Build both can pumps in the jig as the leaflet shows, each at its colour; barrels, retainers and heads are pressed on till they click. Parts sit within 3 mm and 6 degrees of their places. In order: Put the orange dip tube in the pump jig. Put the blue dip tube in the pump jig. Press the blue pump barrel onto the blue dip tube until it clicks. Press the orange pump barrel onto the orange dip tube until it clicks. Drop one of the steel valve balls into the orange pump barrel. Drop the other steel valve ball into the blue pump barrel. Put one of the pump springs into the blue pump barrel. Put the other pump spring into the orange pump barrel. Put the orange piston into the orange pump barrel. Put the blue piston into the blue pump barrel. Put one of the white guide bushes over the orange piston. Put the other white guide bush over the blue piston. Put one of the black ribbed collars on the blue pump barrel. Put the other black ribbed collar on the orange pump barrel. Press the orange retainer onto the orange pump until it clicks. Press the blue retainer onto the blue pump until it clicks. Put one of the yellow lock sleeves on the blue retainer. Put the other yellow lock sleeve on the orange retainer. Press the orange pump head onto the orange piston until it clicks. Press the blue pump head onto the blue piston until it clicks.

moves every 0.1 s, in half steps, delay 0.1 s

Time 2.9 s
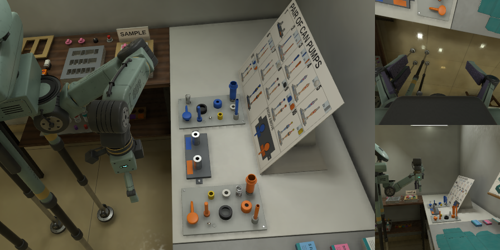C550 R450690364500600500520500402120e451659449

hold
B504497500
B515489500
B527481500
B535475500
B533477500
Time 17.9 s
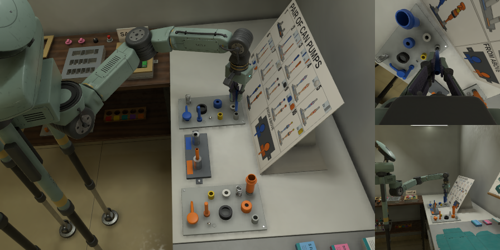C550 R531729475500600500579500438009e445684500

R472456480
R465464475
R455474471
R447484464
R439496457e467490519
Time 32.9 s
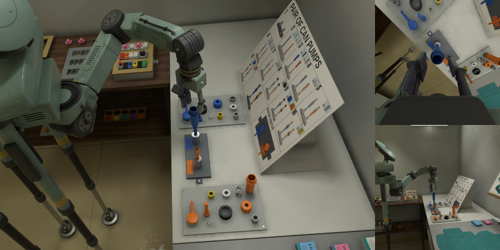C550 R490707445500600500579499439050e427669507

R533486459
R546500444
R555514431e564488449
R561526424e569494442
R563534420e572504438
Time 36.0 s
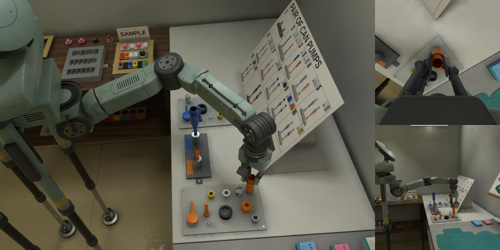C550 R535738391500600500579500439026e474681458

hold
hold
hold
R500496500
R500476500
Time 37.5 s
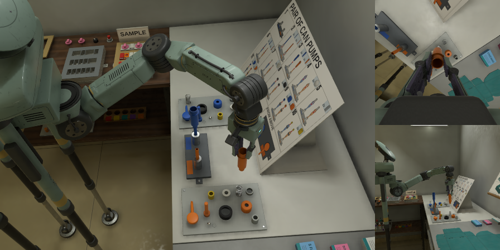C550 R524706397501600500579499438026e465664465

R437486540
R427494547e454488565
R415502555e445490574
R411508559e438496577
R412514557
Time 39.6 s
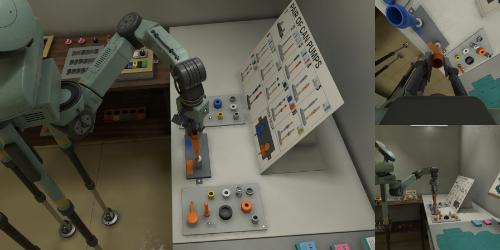C550 R491711418500600500579499439026e444665494

R500518500
R500522500
R501524502
R501528502
R500526500
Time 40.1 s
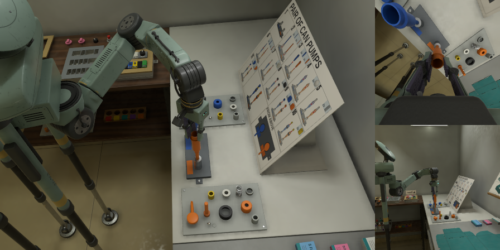C550 R491713418501600500579499439026e444666494

R500530500
R501534502
R503504501
hold
hold
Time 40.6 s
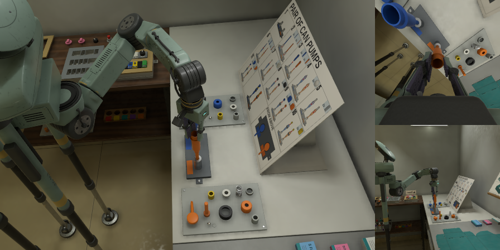C550 R491713418500600500579499439026e444667494

hold
hold
R500502500500500500500
R500500500
hold
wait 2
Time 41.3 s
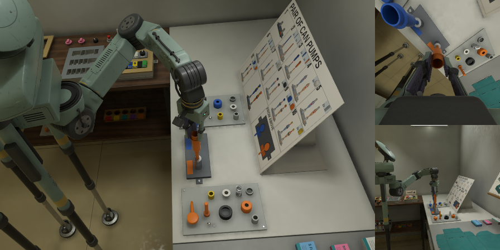C550 R491713418500600500579500439026e444667494

R500500500500500500512
hold
R498500501
hold
hold
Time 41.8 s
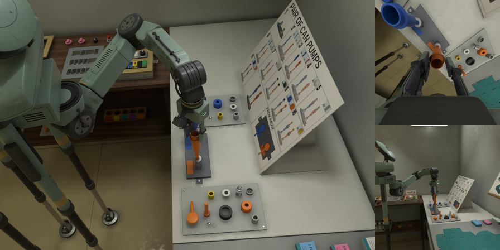C550 R491713418500600500579500439038e444667494

hold
hold
R500484500
R499464498500498500500
R500458491500496500500
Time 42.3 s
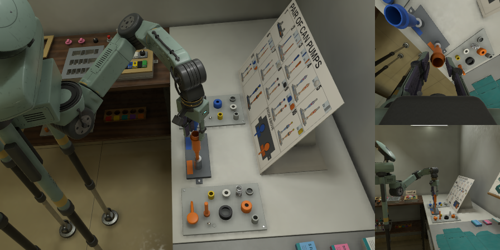C550 R491711418500600500579500439038e444666494

R502464481501492502500
R506480466501488502500
R508494452500486500500e537506466
R509512436500482500500e547514459
R510528421500474500500
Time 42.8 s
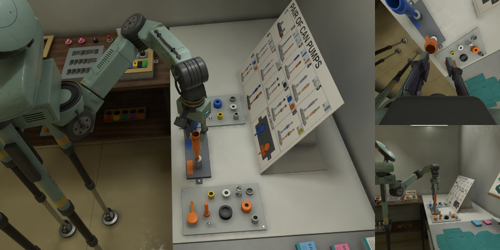C550 R492705409500600500585500447038e448663488

R511540414499470498500e550506442
R512546412499468498500e558526441
R512552412500466500500e555526435
R512556416500466500500e542512435
R511558419499466498500
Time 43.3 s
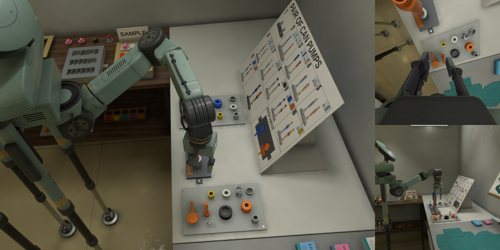C550 R495717386499600501597501474038e463667471

R510562421499466498500
R509566431497468499500
R507564441497474499500
R506564453499478498500e513502458
R503566465499480498500e489446454
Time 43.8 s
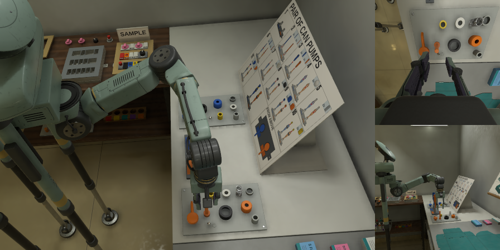C550 R498734367499600500600501502038e472672455

R503558479499484498500e476426456
R505546491497490499500e481446465
R504530498e489472481
R503510501
hold
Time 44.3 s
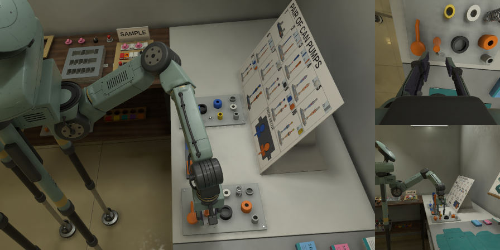C550 R499746363500600500599500513038e469660444

hold
R500514500500500500486
R500530500e505502491
R500544500e502498486
R500548500e503500483
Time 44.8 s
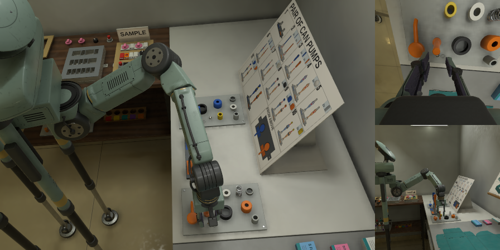C550 R499752363500600500599500513038e470660443

R500542500e504504485
R500530500e502502490
R499516503
hold
hold
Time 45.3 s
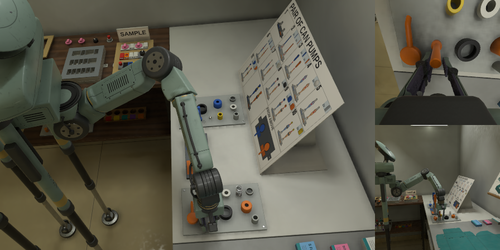C550 R499759363500600499599500513024e470660440

R500502500500500500484
hold
hold
R498502501501500502500
hold
hold
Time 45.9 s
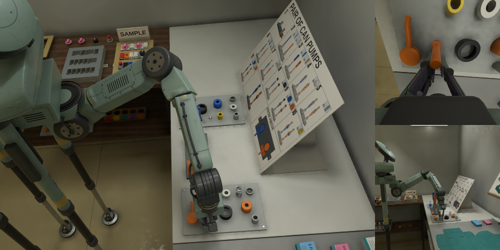C550 R499759363500600500599500513010e470660440

R500496500
R500478500
R500454500e496496515
R499428503e495498527
R500410504e494498529
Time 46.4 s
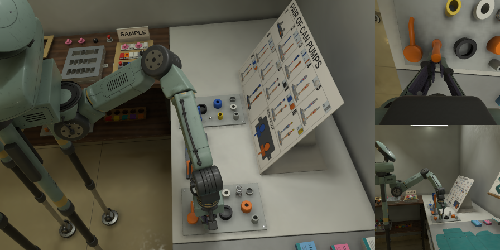C550 R499754363500600500599500513009e469660442

R499398507e494498529
R498400510e494500528
R500406513e496502524
R500412518e496502520
R497418521e497506521
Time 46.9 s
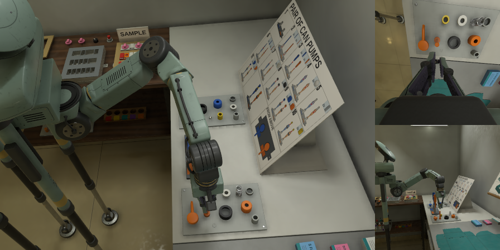C550 R498728365500600499599500512009e467659450

R496428524e496504520
R496434529e499508521
R496438533e497506521
R496450538
R495456540
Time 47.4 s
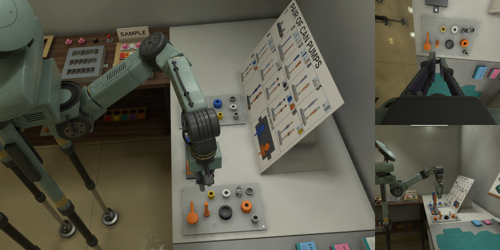C550 R497708372500600499599500513009e466660457

R492466544
R494474547
R494484552
R491492555
R491500569
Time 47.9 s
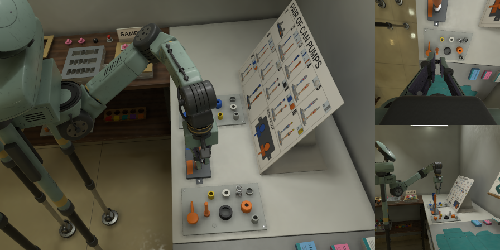C550 R496699385500600499599500513009e461658466

R489506583e462508568
R488512593e455512576
R488516593e453516572
R489524583e450510562
R493530568e458510550
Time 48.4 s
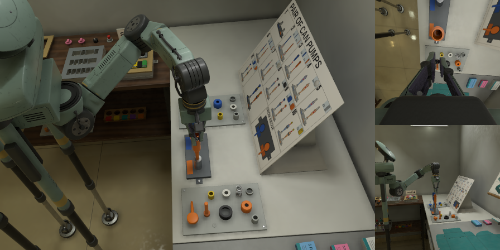C550 R492702410500600499599500513009e447662488

R495532545
R497532521
R499522507
hold
hold
